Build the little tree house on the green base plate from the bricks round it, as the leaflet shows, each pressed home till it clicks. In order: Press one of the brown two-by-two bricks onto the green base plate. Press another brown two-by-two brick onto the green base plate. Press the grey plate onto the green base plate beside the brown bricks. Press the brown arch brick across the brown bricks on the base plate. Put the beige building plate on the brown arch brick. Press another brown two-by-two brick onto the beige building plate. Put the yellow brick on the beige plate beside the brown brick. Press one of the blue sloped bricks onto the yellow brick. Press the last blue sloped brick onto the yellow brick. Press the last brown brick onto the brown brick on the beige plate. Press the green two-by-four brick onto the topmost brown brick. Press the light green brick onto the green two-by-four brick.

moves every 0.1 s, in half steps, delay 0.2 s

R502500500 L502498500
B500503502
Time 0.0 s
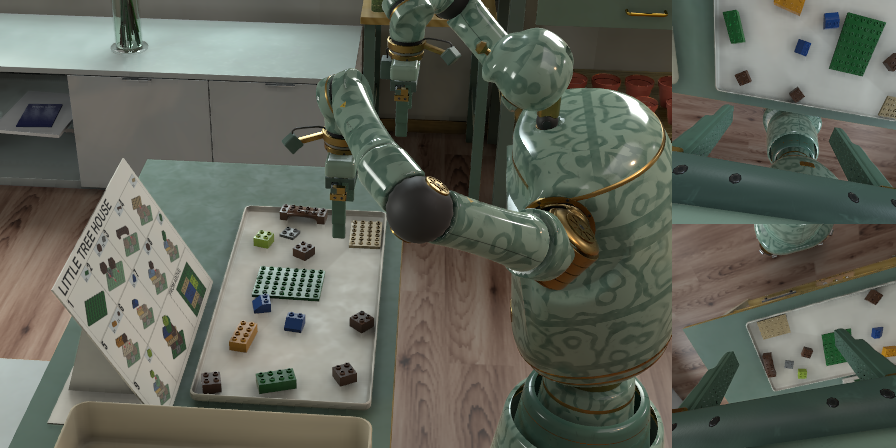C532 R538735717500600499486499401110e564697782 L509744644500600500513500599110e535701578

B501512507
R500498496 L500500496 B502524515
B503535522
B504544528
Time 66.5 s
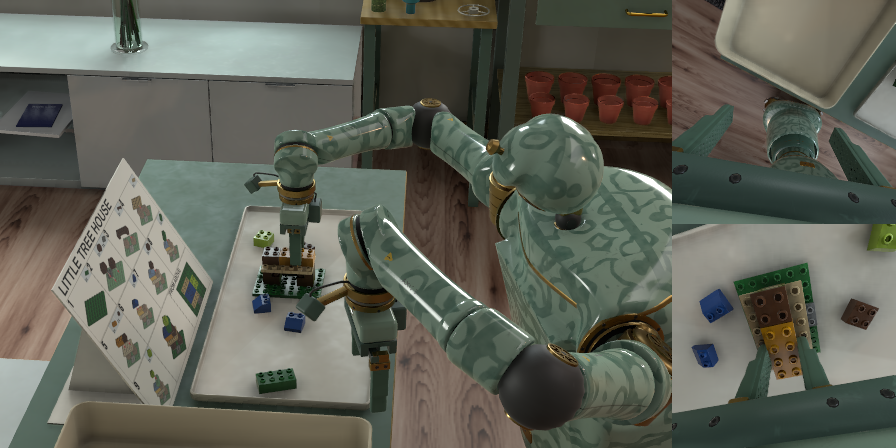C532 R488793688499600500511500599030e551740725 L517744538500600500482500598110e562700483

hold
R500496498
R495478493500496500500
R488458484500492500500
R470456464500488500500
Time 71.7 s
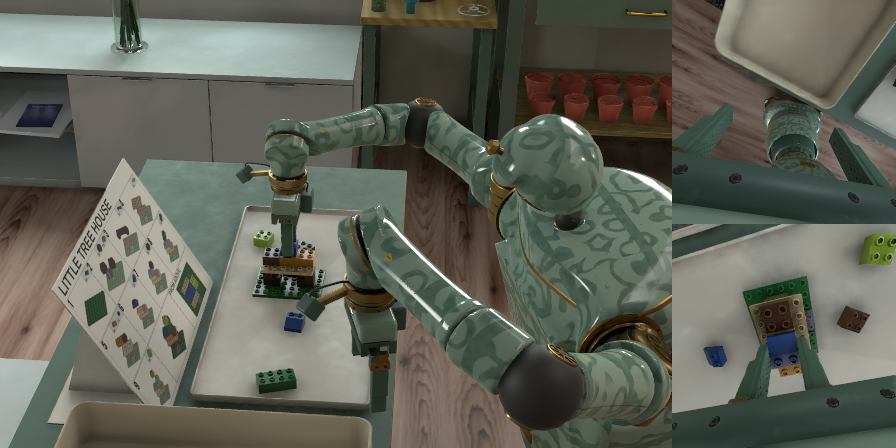C532 R485787688500600501511500599030e548739723 L517744538500600500482500598110e562701483

R496500502
hold
R498502496
R500502496
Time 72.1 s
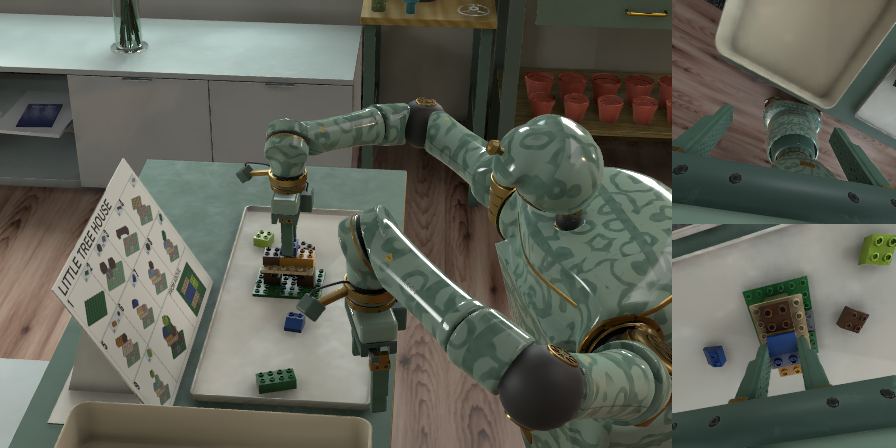C532 R484787688500600500511500599030e548739723 L517744538500600500482500598110e562701483

R502506500
R502516500
R502526500
R502526500
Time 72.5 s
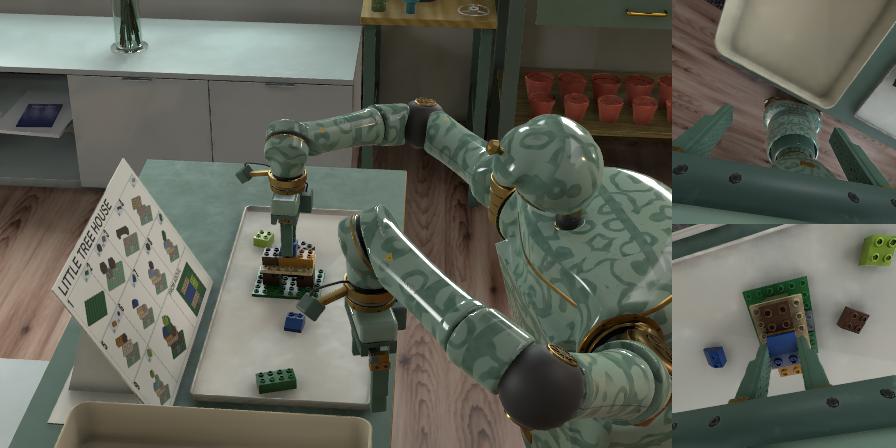C532 R484787688499600501511499599030e548739723 L517744538500600500482500598110e562701483

hold
R502512500
R502498500
R502494500
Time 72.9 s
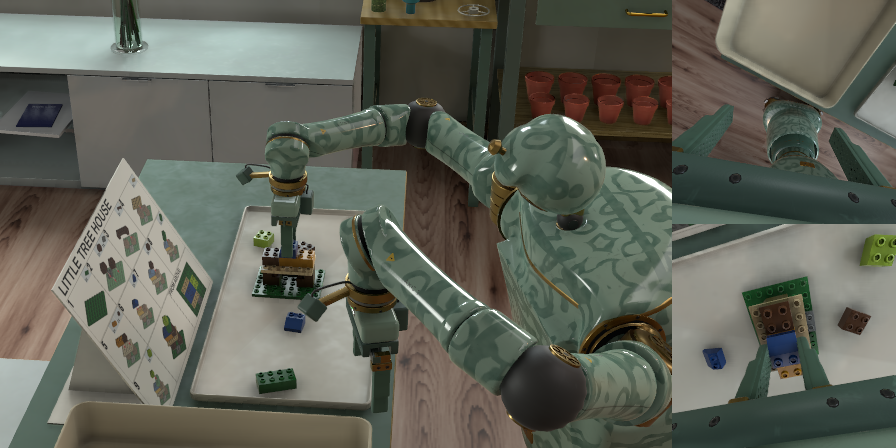C532 R484788688499600501511499599030e548739723 L517744538499600500482500598110e562701483

hold
hold
hold
hold
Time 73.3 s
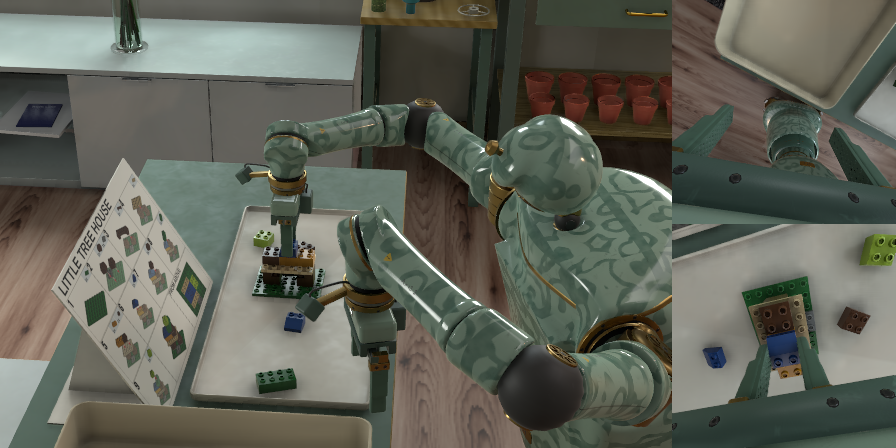C532 R485788688500600501511500599030e548739723 L517744538500600500482500598110e562701483

R502500500
R502502498500500500516
hold
R500500500
hold
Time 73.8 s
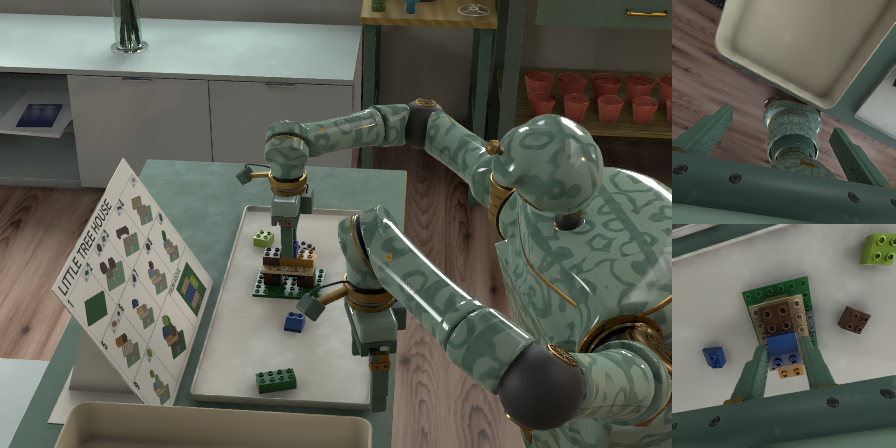C532 R485788688500600501511500599046e548739723 L517744538500600500482500598110e562701483

R502496500500502500500
R502484498500508500500
R502470498500516500500
R501466492500526500500
R502468486500534500500
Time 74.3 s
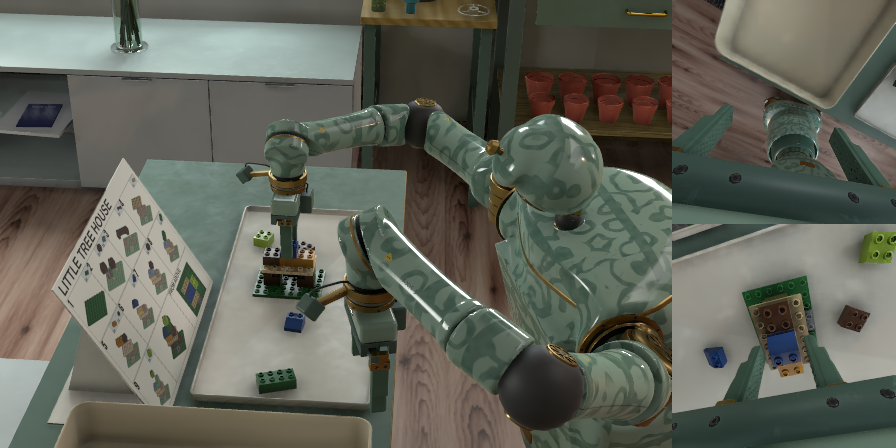C532 R485786688500600500516500599046e548738723 L517744538500600500482500598110e562701483

R503476478500536500500
R503484472500534500500
R504490470500534500500
R504498468500536500500
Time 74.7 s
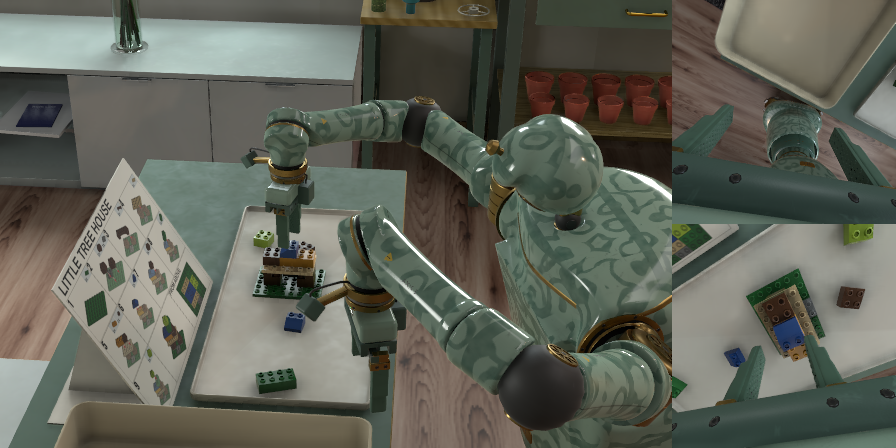C532 R485780685500600500537500593046e546738722 L517744538500600500482500598110e562701483

R506504466500536500500
R504506466500536500500
R504508468500534500500
R504510468500534500500
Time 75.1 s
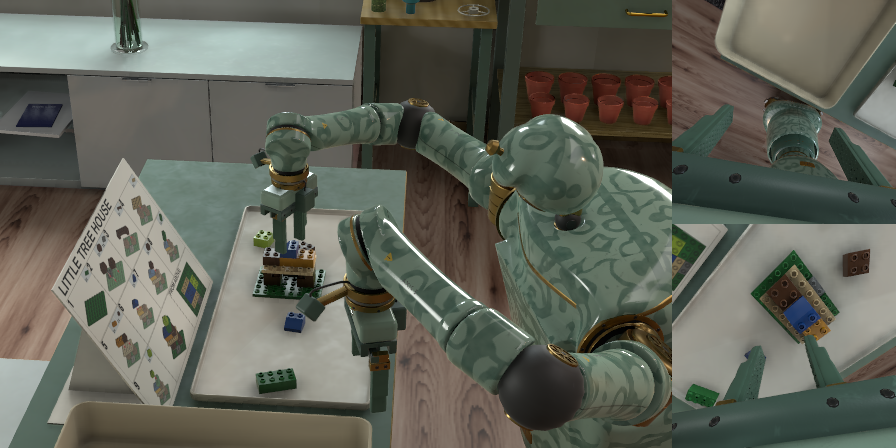C532 R486780678499600501560500580046e543738720 L517744538500600500482500598110e562701483

R504512470500536500500e489502493
R504514470500536500500
R504514470500534500500
R504516470500534500500
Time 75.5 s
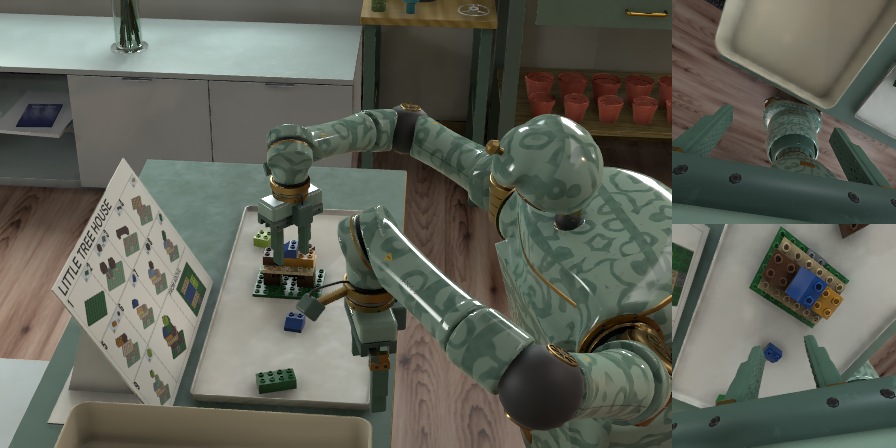C532 R486782670500600501582500558046e539739718 L517744538500600500482500598110e562700483

R503518472500536502500
R503518474498536502500
R503520474498536500500
R503520476500534500500
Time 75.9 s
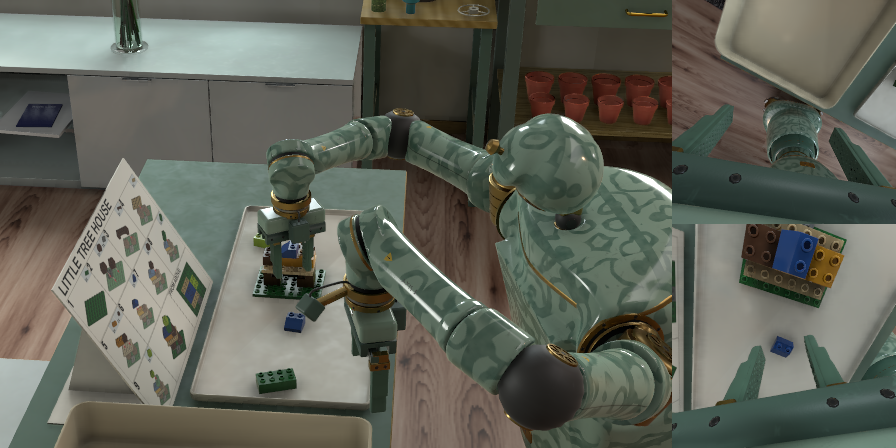C532 R487786664499600501593500537046e537741716 L517744538500600500482500598110e562700483

R503522476500534500500
R505524476500536500500
R503526478500536500500
R502526482500534500500
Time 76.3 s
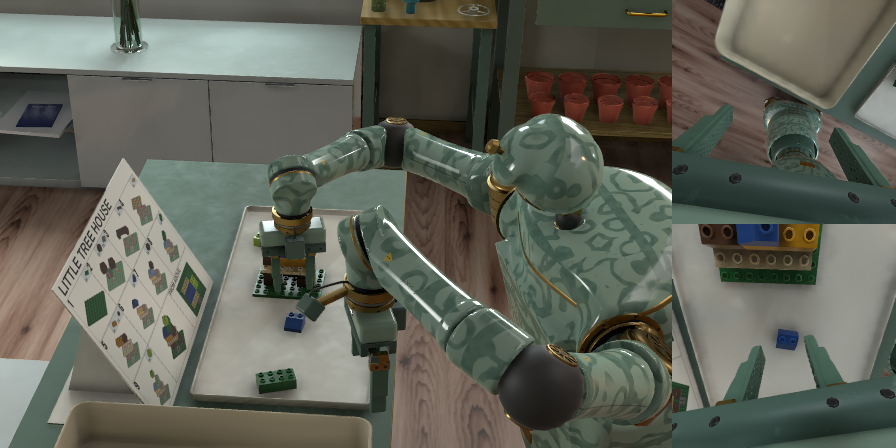C532 R487791659499600501599501511046e534745714 L517744538500600500482500598110e562700483

R501528488500534500500
R503526490500532500500
R502516496500520500500
hold
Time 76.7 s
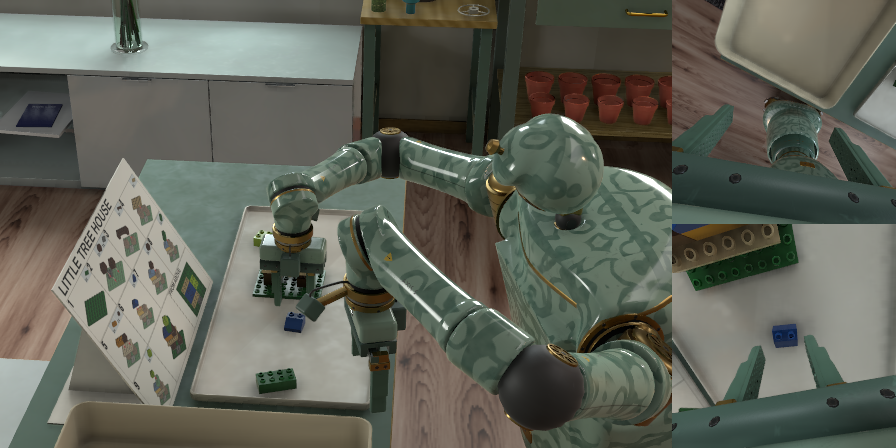C532 R488797655500600501599500484046e532749711 L517744538500600500482500598110e562700483

hold
R500498500
R500500500
R500506498
R500514496
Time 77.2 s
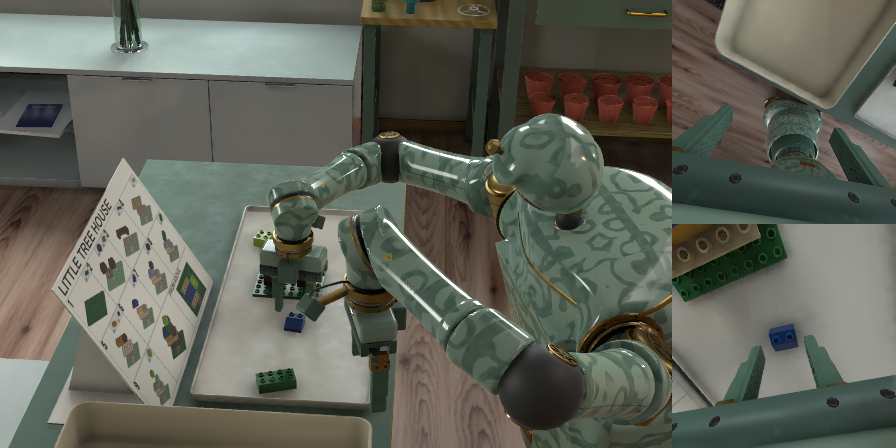C532 R488799654500600501597500475046e532751711 L517744538500600500482500598110e562700483

R500524498
R502530500
R502524500
R500512500
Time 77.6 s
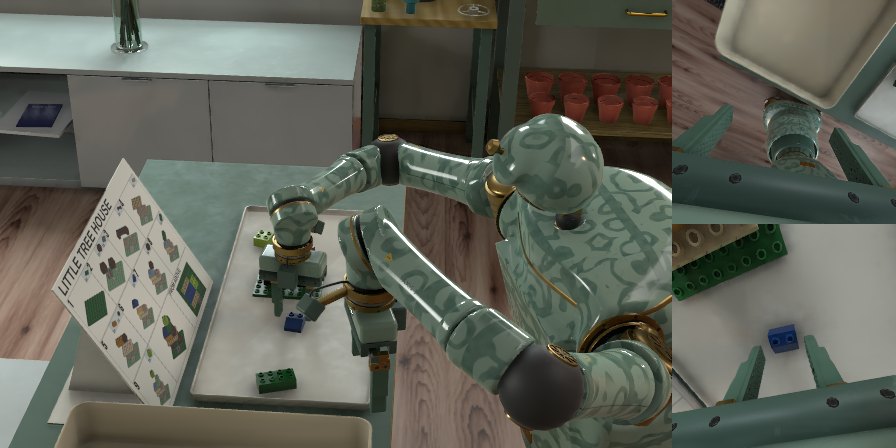C532 R488802654500600501597500475046e532752711 L517744538500600500482500598110e562700483

hold
hold
R502498500500500502460
R502498500500500502460
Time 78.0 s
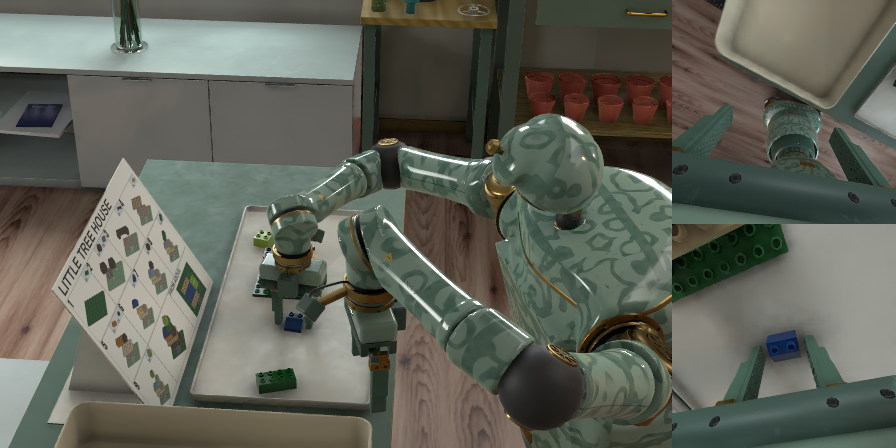C532 R488806654500600501597500475046e533754711 L517744538500600500482500598110e562700483

R502500500500500500469
hold
R502496500500498500500
R502484502500490500500
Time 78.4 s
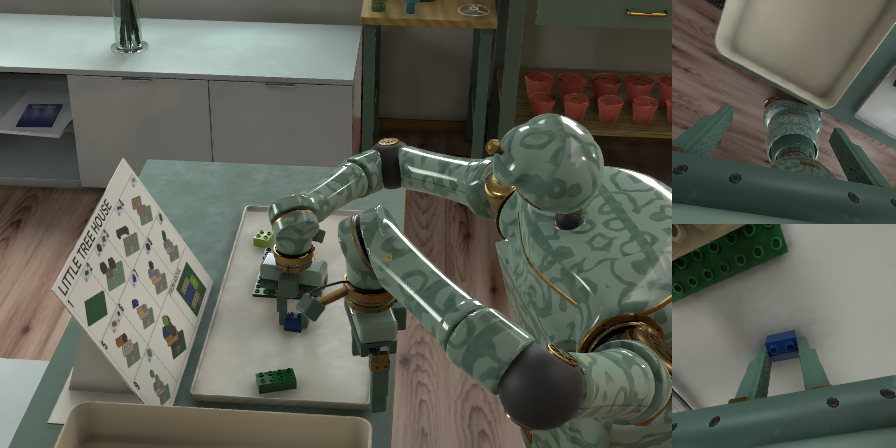C532 R488806654499600501597501475030e533754711 L517744538500600500482500598110e562700483

R501472508500482500500
R504470515500474500500
R506474521500468500500
R505476523500466500500
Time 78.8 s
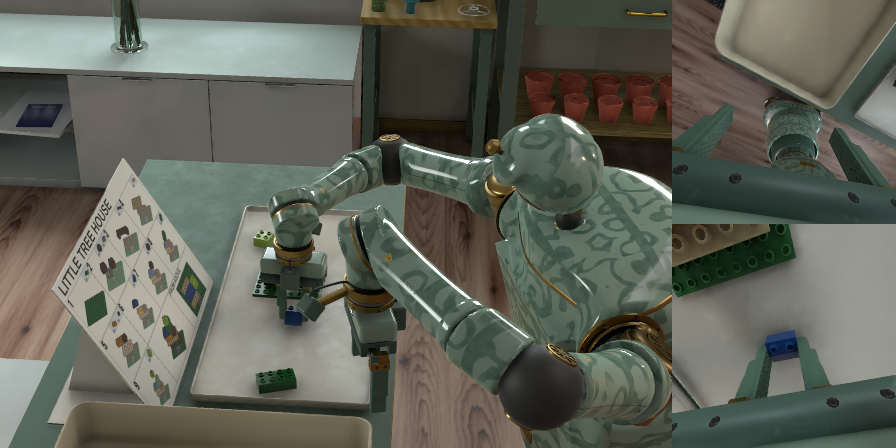C532 R488802655499600501599501485030e533752711 L517744538500600500482500598110e562700483

R505476523500466498500
R505476523500464498500
R503476523500464500500
R503476523500466500500
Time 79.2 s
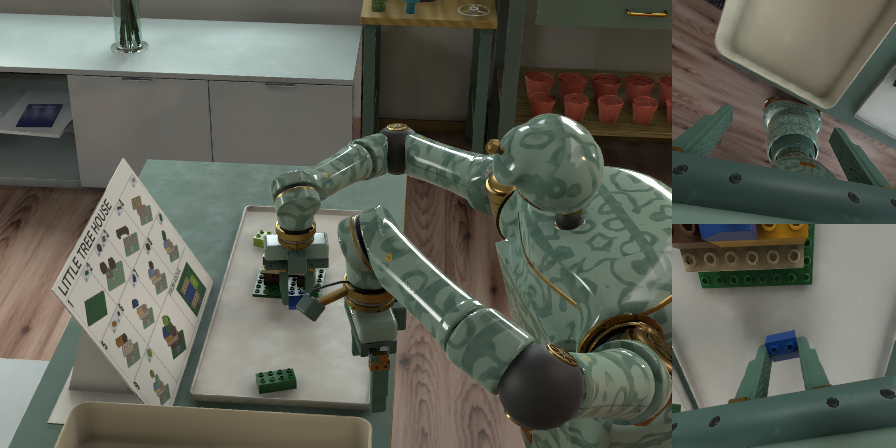C532 R489797660500600501599500511030e536748714 L517744538500600500482500598110e562700483

R505478523500466500500
R505478523500464500500
R505478525500464500500
R505478525500466500500
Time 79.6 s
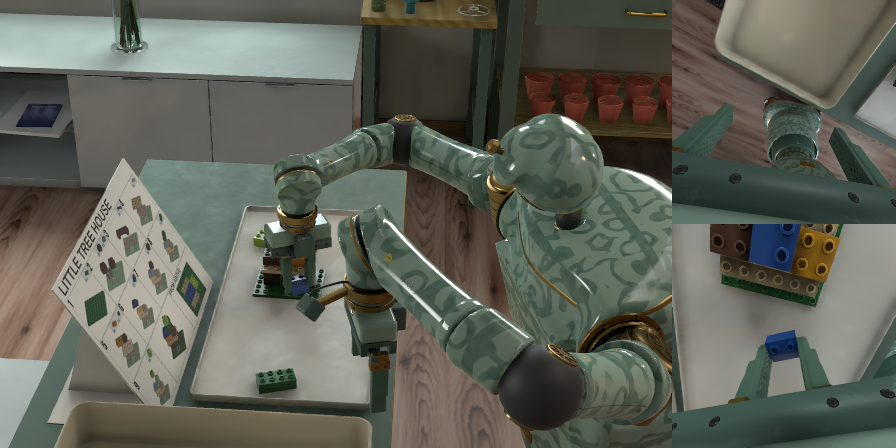C532 R490791666500600500591500541030e540744718 L517744538500600500482500598110e562700483

R505478525500466500500
R505478523500464500500
R505480525502466500500
R505480525502466500500
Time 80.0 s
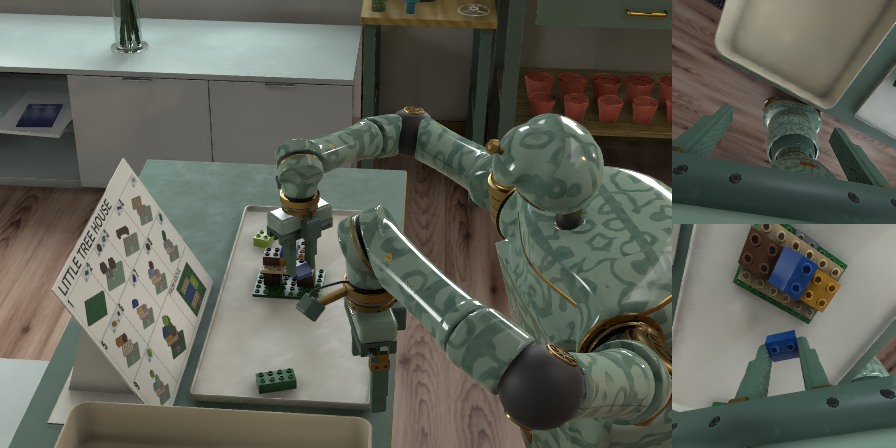C532 R490787671500600500579500561030e542742720 L517744538500600500482500598110e562700483

R505480525500464500500
R505480527500464500500
R505482527500466500500
R507484527500466500500
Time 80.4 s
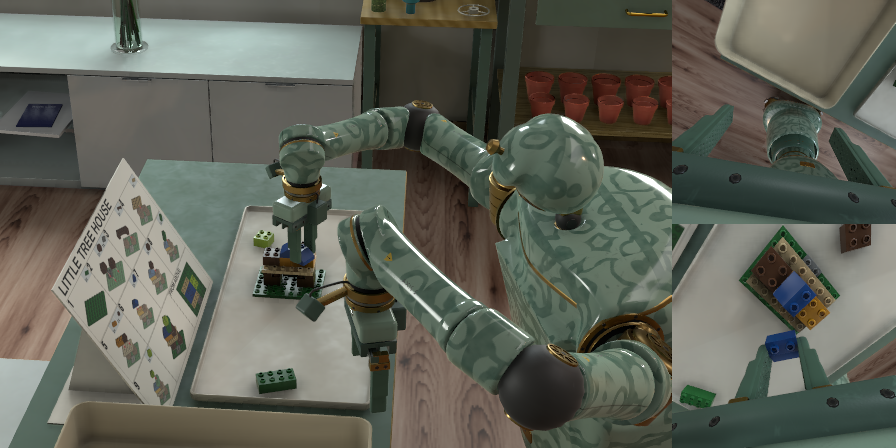C532 R491783676499600501560500580030e546740722 L517744538500600500482500598110e562700483

R507484527500464500500
R507486529500464500500
R505492529500464500500
R503504525502466500500
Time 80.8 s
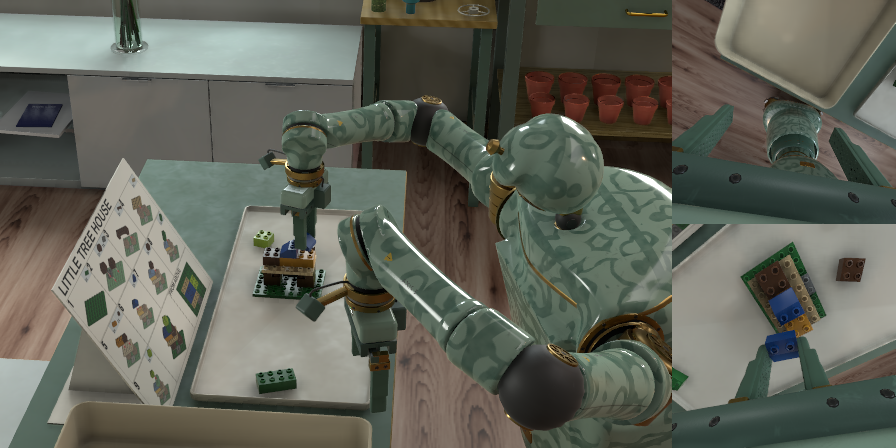C532 R493779683499600500533500594030e551738724 L517744538500600500482500598110e562700483

R504514517502470500500
R503510508500480500500
hold
hold
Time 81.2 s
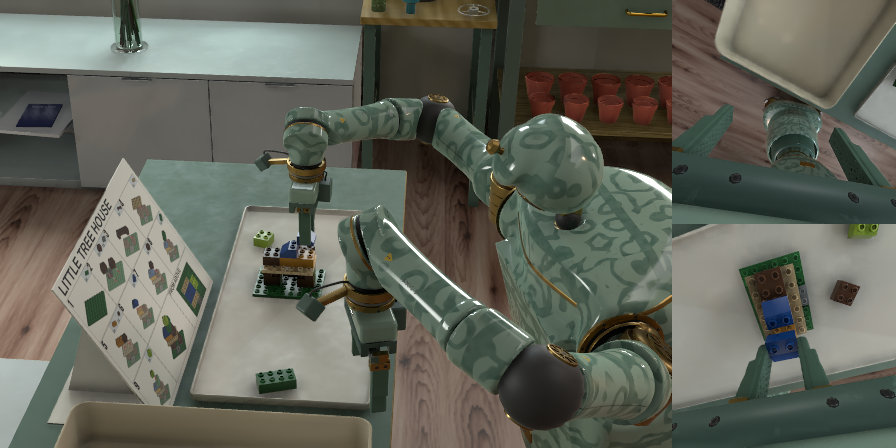C532 R493781687499600501513499599030e553738725 L517744538500600500482500598110e562700483

hold
R502506500
R502512500
R502516500
R502518498
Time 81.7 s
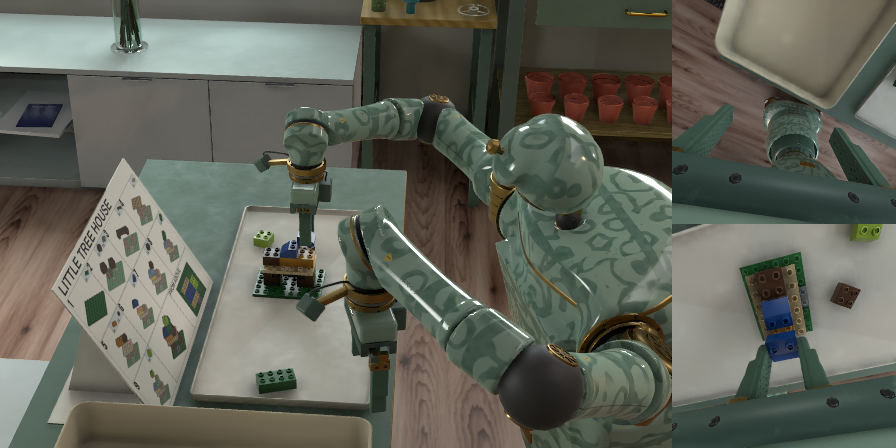C532 R493781687499600501511499599030e554738726 L517744538500600500482500598110e562700483

R500518500
R496516500
R498512500
R500506500
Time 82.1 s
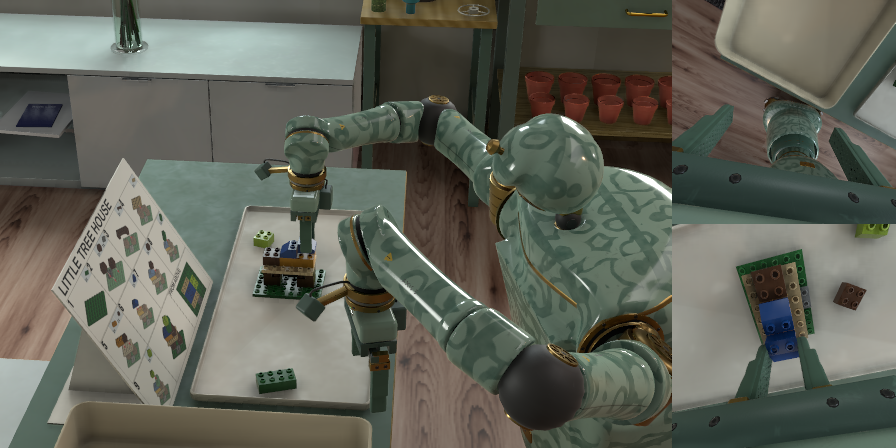C532 R493785687499600501511499599030e554739726 L517744538500600500482500598110e562700483

hold
R502500498
R502500500
R504498502
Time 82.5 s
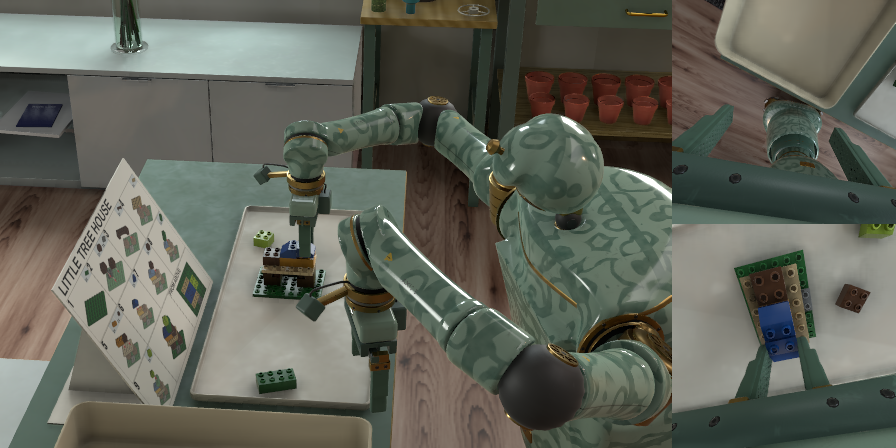C532 R493787687499600501511499599030e554739726 L517744538500600500482500598110e562700483

R500500504
R496500502
R496500498
R498500496
R502500498
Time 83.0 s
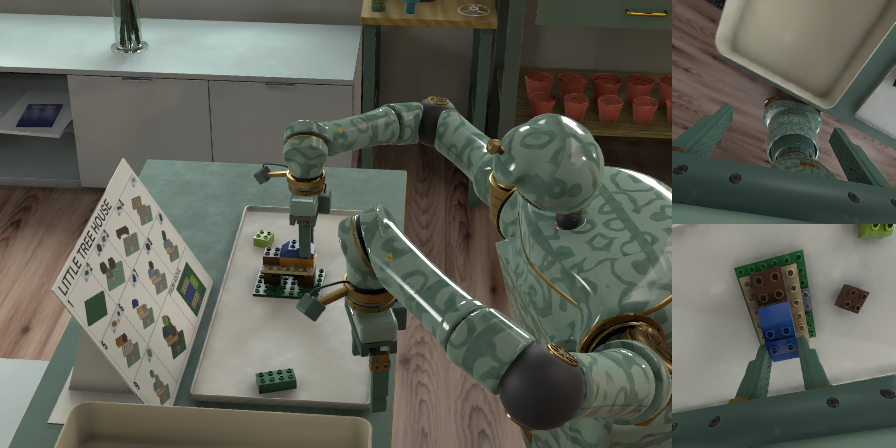C532 R493787687500600501511499599030e554739726 L517744538500600500482500598110e562700483

R504504500
R504514500
R502526500
R502528500
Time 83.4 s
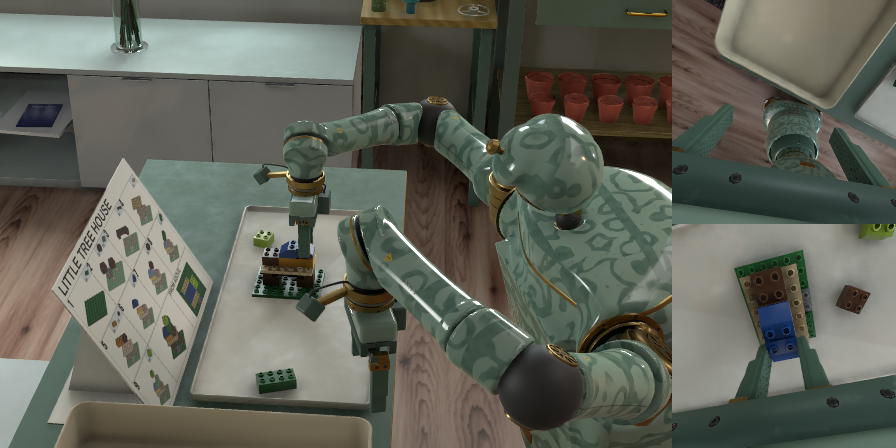C532 R492787687499600501511499599030e554739726 L517744538500600500482500598110e562700483

hold
R504510500
R504498500
R504494500
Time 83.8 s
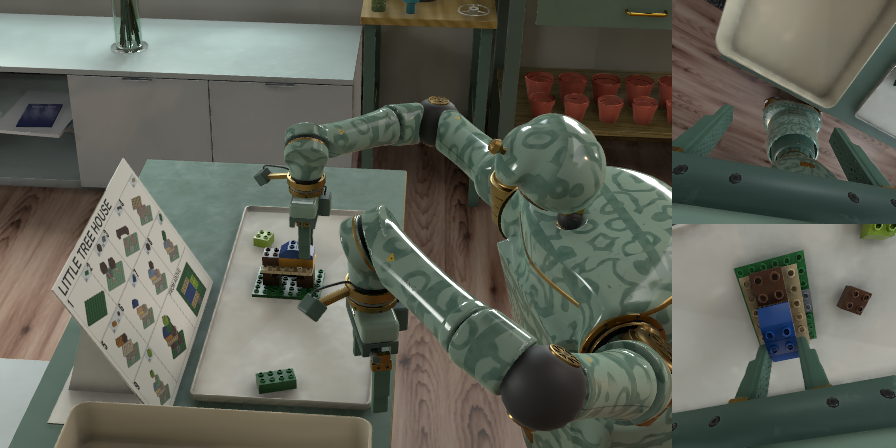C532 R492788687498600501511499599030e554740726 L517744538500600500482500598110e562701483

hold
hold
R500498500
hold
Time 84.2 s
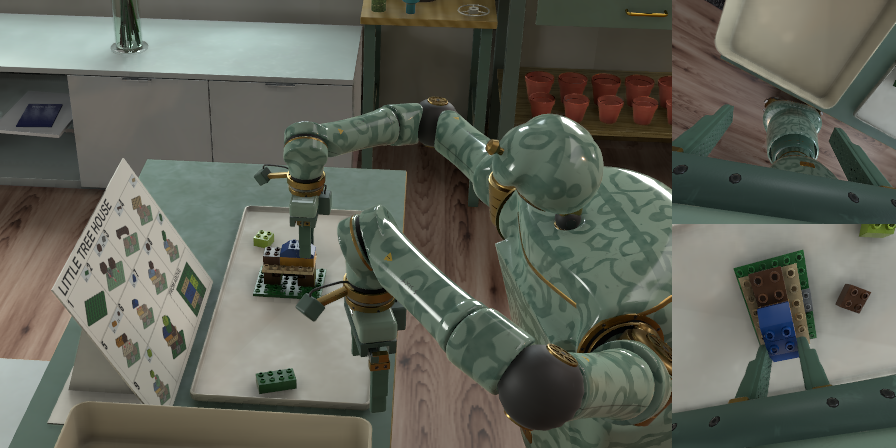C532 R493788687499600501511499599030e554739726 L517744538500600500482500598110e562700483

R500500500
R500502500500500500516
hold
R502502500
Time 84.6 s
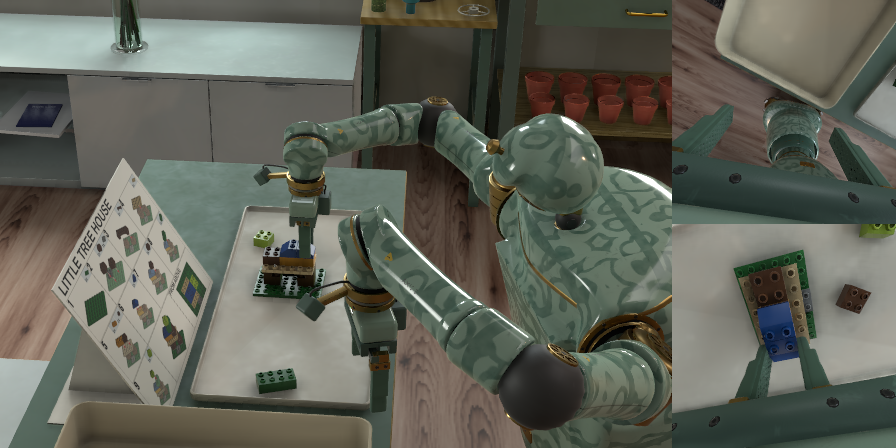C532 R493788687500600501511499599042e554740726 L517744538500600500482500598110e562700483

R502500500
R502494500500502500500
R500472504500508500500
R501450510500512500500
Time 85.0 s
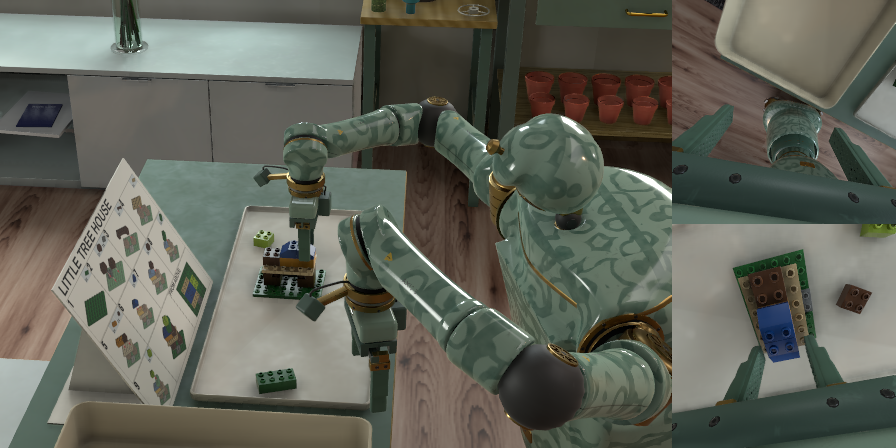C532 R493788687500600501511499599046e554740726 L517744538500600500482500598110e562700483

R500444532500520500500
R497454556500526500497
R495484574500528500500
R496514582500530500500
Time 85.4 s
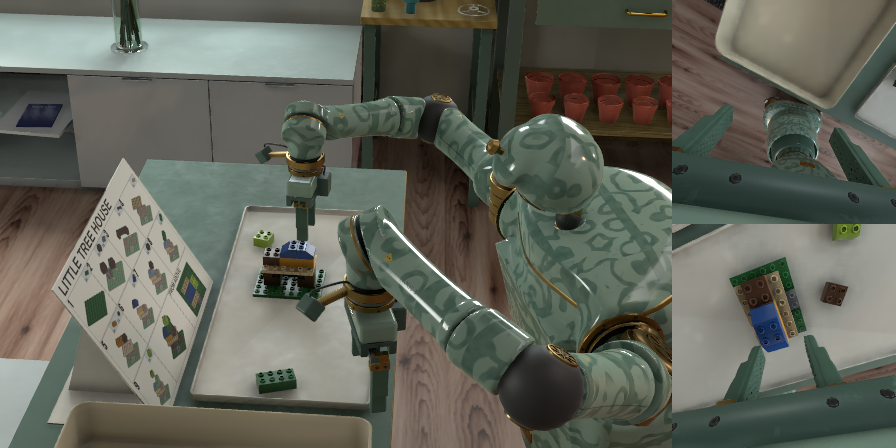C532 R492778692499600501524500597044e555738726 L517744538500600500482500598110e562700483

R497542574500530500500
R497562560502530500500
R499572542502530500500
R499572526500526502500
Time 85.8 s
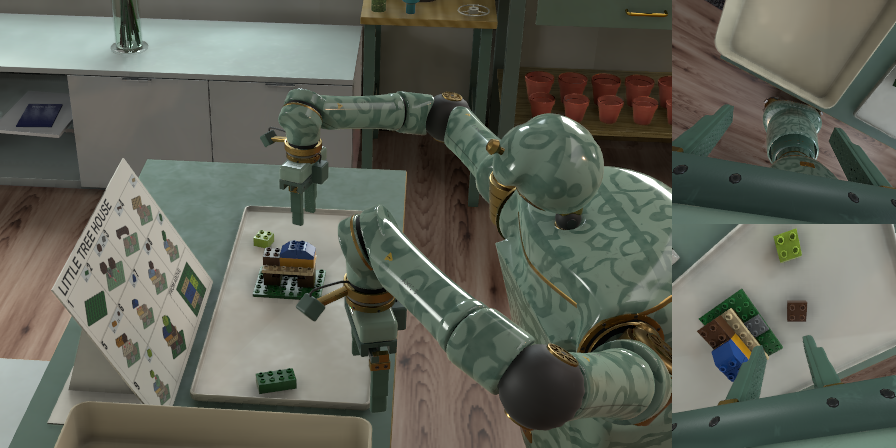C532 R491785710500600500547500588043e561738728 L517744538500600500482500598110e562700483

R501556512500520502500
R502538504500514500500
R500518502
R500504500
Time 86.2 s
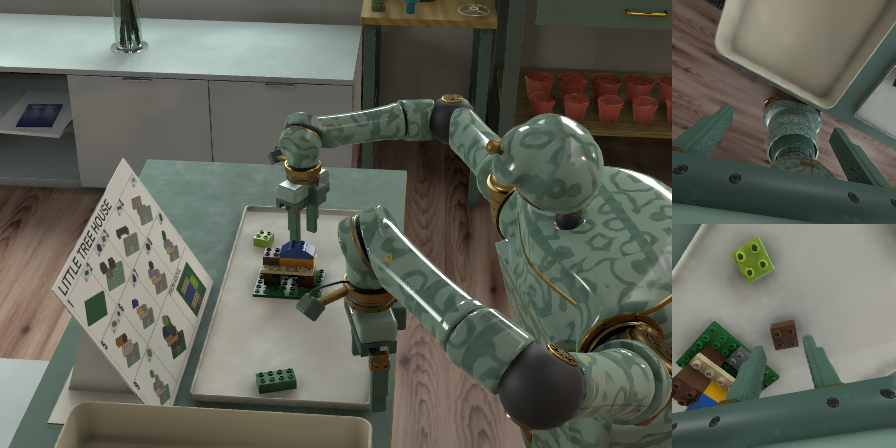C532 R491797714500600500560500580043e562739729 L517744538500600500482500598110e562700483

hold
hold
R502506500
R502514500500502500500
R502522500
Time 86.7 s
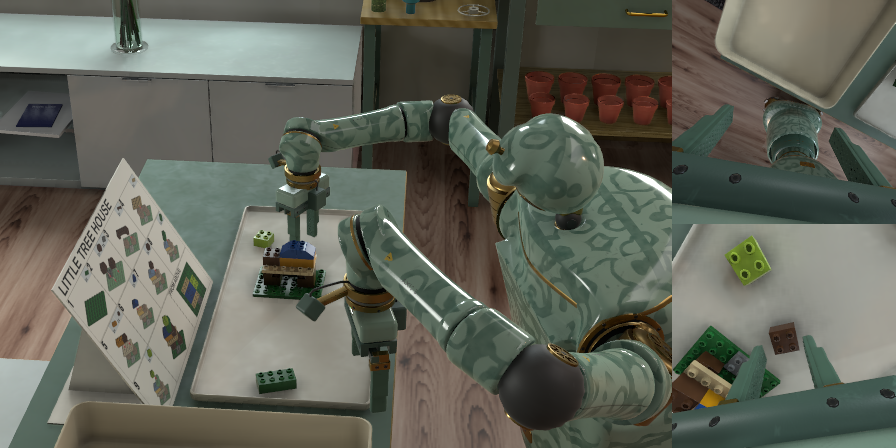C532 R491800714500600500561500579043e562740729 L517744538500600500482500598110e562700483

R502528500
R500522500
R500512500
R500504500
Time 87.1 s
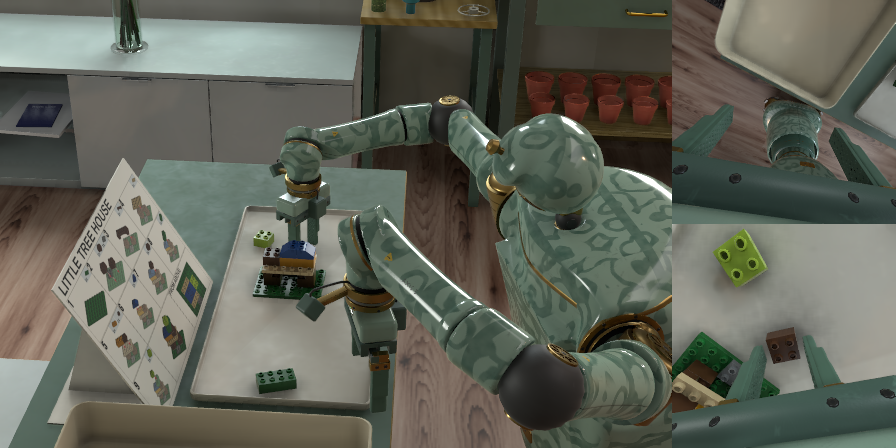C532 R491805714500600500562500579043e562740729 L517744538500600500482500598110e562700483

hold
hold
R502500500500500500460
R502500500500500500460
R502498500500500500466
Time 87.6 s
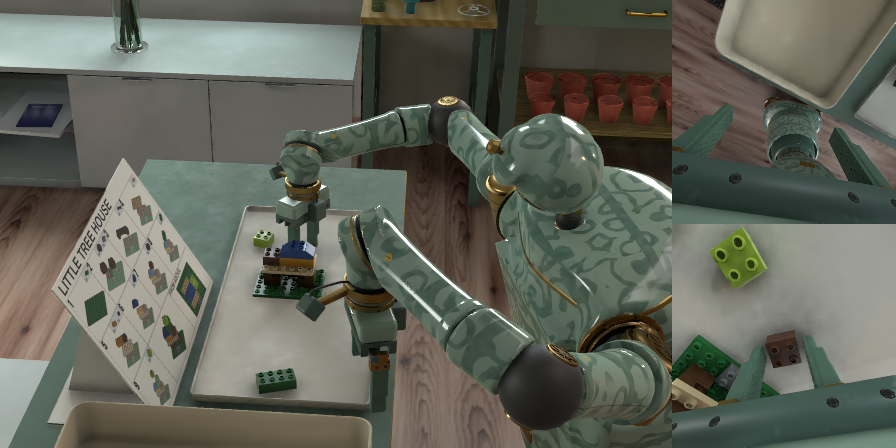C532 R491806714500600500562500579043e562741729 L517744538500600500482500598110e562700483

hold
R500480498500494500500
R498448496500486500500
R494422487500478502500
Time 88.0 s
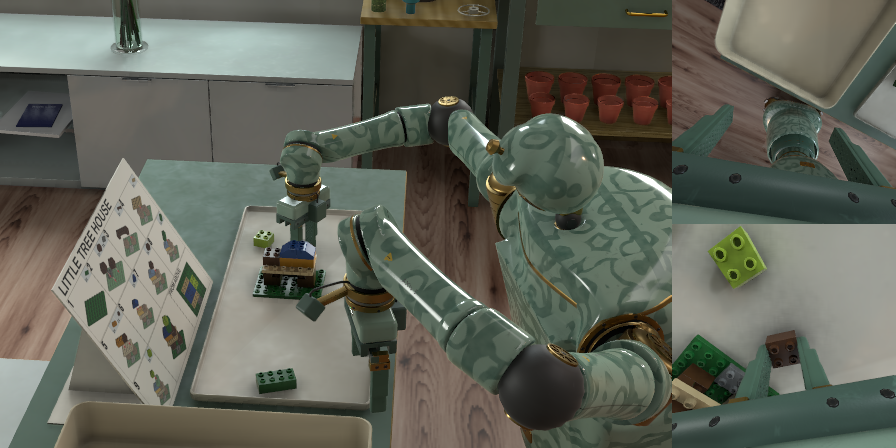C532 R491804714500600500560500580030e562740729 L517744538500600500482500598110e562700483

R485410472502470500500
R475410455502466498500
R465420439500464498500
R458440428500464500500
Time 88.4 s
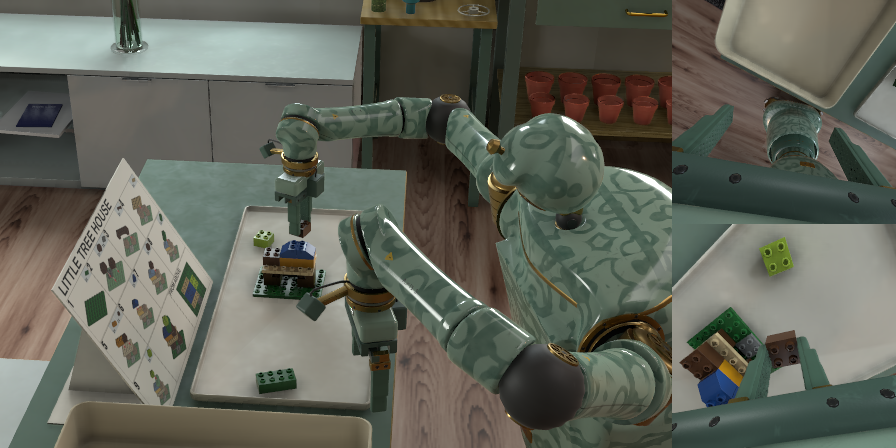C532 R489788710499600501546499589030e560739728 L517744538500600500482500598110e562700483

R453462420500466500500
R458490428500470500500
R472518452500476500500
R487526476500484502500
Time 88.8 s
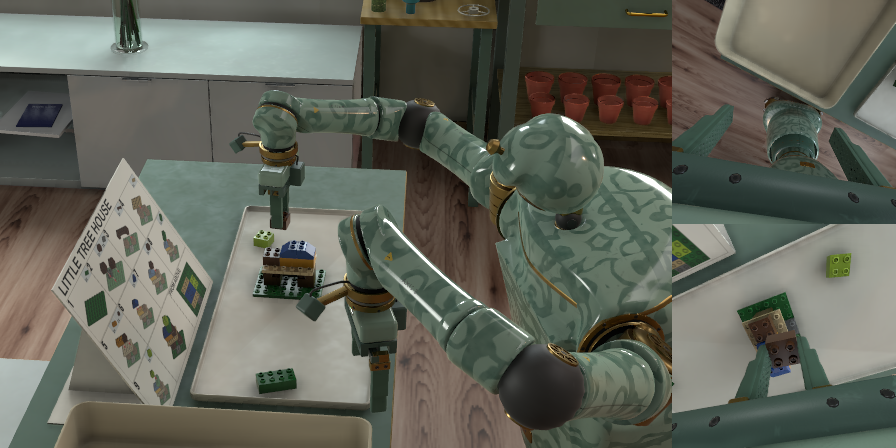C532 R478777692500600501518499598030e543739720 L517744538500600500482500598110e562700483

R497514492
hold
hold
hold
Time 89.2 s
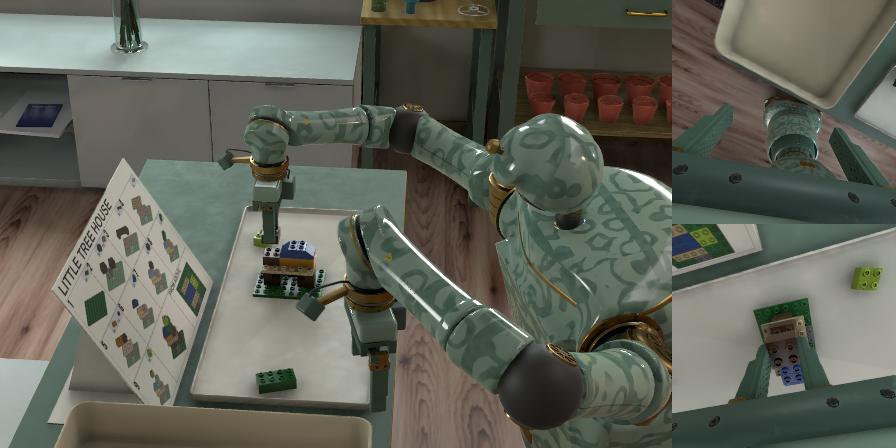C532 R476781689499600501511499599030e541740719 L517744538500600500482500598110e562700483

R502506500
R502512500
R500516500
R500520500
R502518500500502500500
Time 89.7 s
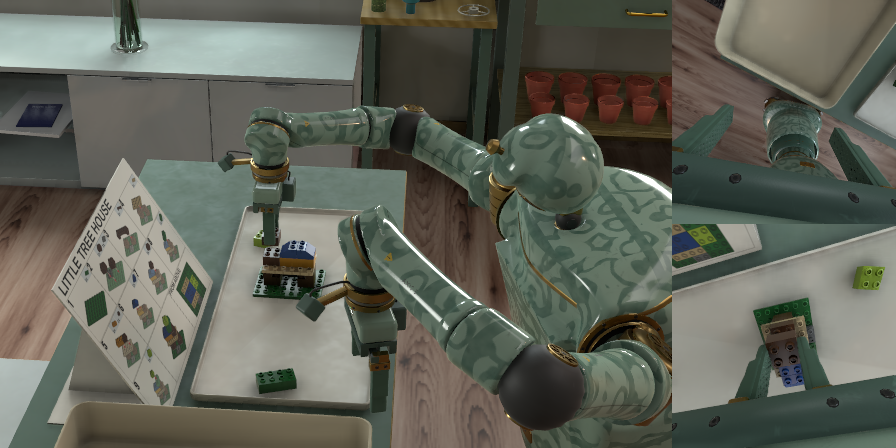C532 R476783689499600501511499599030e541741719 L517744538500600500482500598110e562700483

R506516501
R504510500
R502506500
R502502498
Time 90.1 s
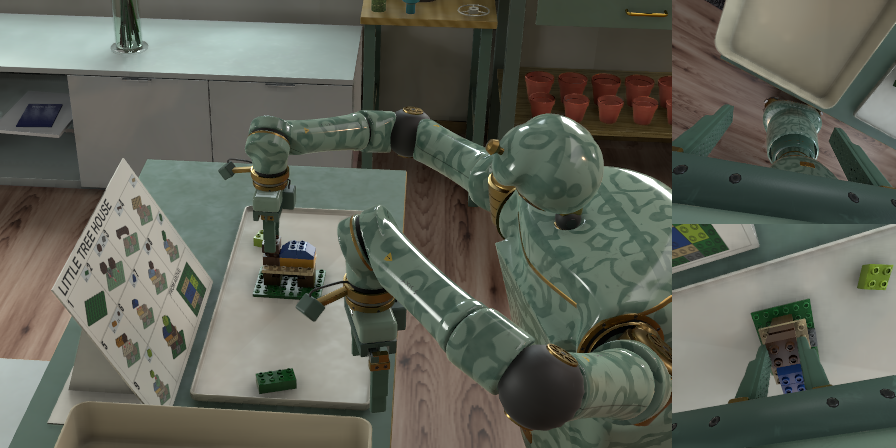C532 R477787689499600501512499599030e542742719 L517744538500600500482500598110e562700483

hold
R504500500
R504500502
R500500504
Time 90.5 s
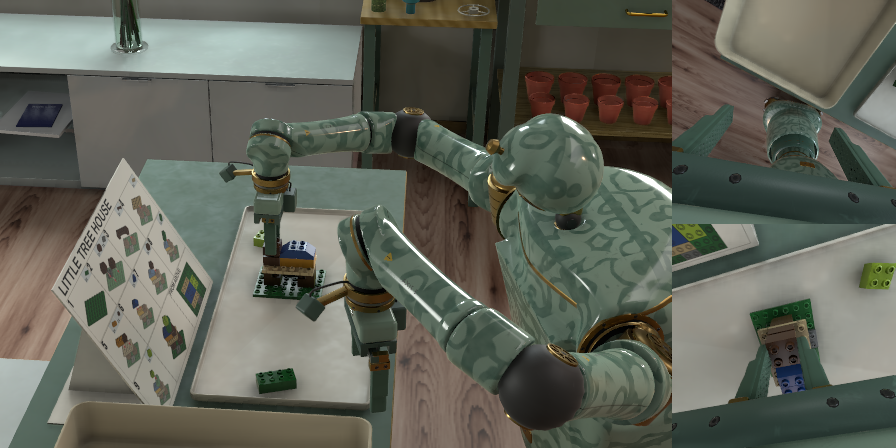C532 R477787689499600501512499599030e542742720 L517744538500600500482500598110e562700483

R498500502
R498500500
R498500496
R500502498
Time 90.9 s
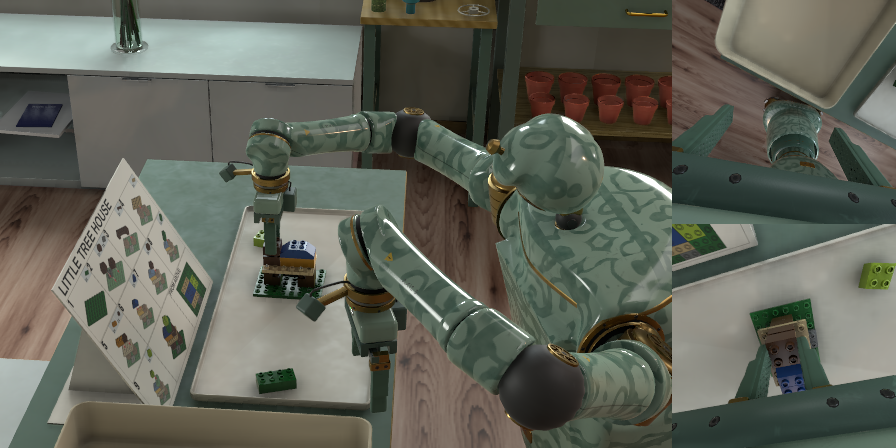C532 R477787689500600501512499599030e542742720 L517744538500600500482500598110e562700483

R502504500
R502516500
R502526500
R502526500
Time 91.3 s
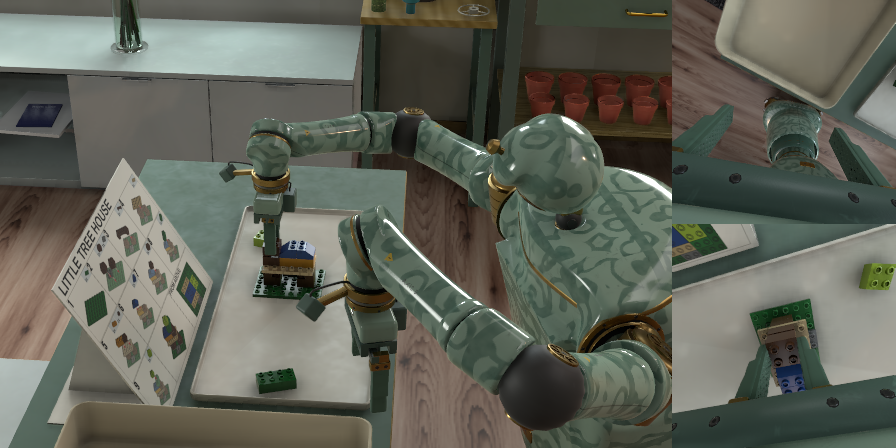C532 R477788689499600501512499599030e542742720 L517744538500600500482500598110e562700483

R502524500
R502512500
R502498500
R502494500
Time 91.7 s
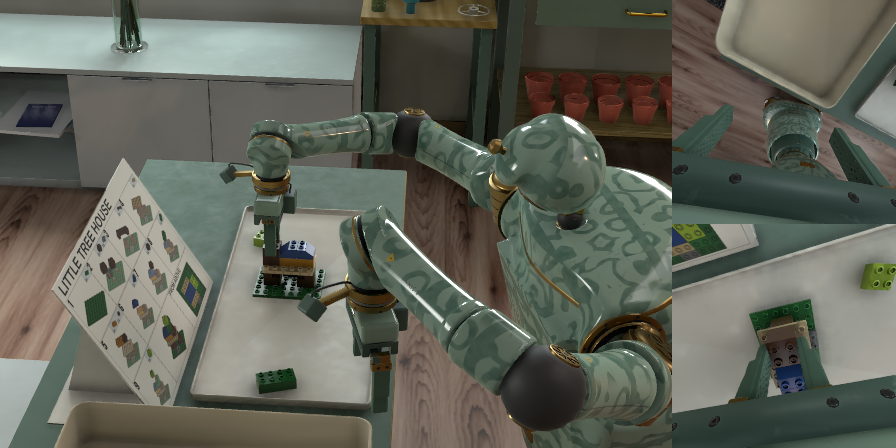C532 R477788689499600501512499599030e542742720 L517744538500600500482500598110e562700483

hold
hold
hold
hold
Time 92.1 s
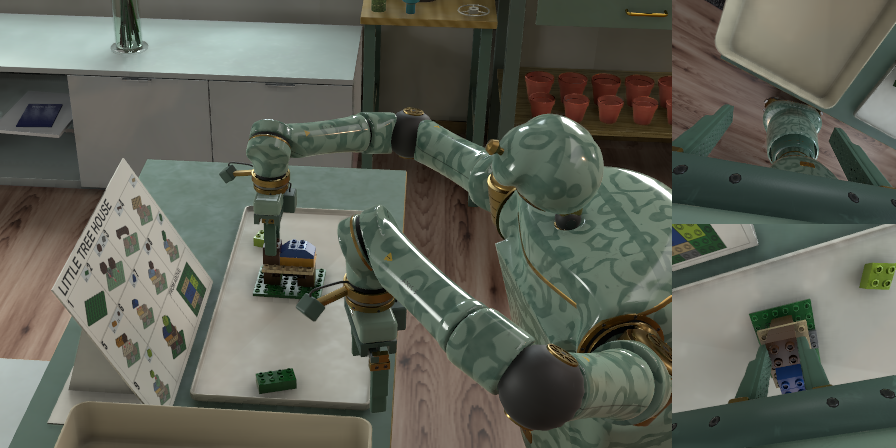C532 R477788689499600501512499599030e542742720 L517744538500600500482500598110e562700483

R502500500
R502502500500500500516
R500502500
hold
hold
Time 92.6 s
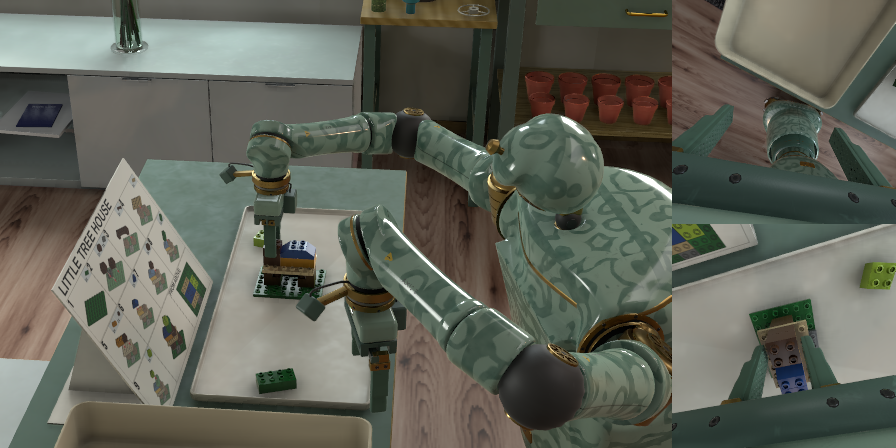C532 R477788689499600501512499599046e542742720 L517744538500600500482500598110e562700483

R502494498
R503472494500496500500
R502448484500494500500e491476495
R503446456500492500500
